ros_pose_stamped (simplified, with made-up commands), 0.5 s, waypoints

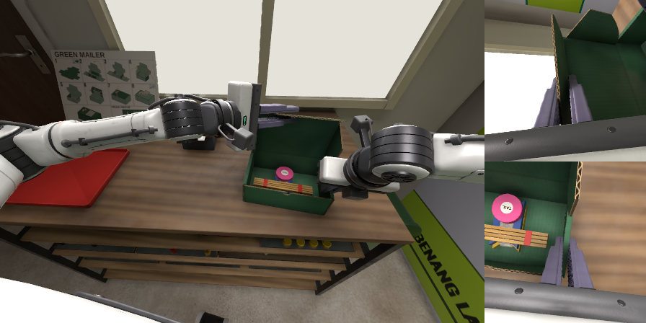R 486 -136 66, 45 2 -89, 4 -100 0, 9. L 553 -4 231, 68 -69 -24, -34 -1 -94, 13. Base. Camera 148 19 459, 69 17 -71, 24 -97 0
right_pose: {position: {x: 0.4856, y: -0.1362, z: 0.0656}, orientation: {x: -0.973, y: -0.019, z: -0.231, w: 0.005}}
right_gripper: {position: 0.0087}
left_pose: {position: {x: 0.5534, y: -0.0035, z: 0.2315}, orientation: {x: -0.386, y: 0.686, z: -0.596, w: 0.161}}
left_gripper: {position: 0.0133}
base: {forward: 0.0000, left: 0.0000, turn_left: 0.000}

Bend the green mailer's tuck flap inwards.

right_pose: {position: {x: 0.4856, y: -0.1363, z: 0.0646}, orientation: {x: -0.973, y: -0.020, z: -0.230, w: 0.004}}
right_gripper: {position: 0.0000}
left_pose: {position: {x: 0.5428, y: 0.0083, z: 0.2166}, orientation: {x: -0.239, y: 0.632, z: -0.664, w: 0.321}}
left_gripper: {position: 0.0241}
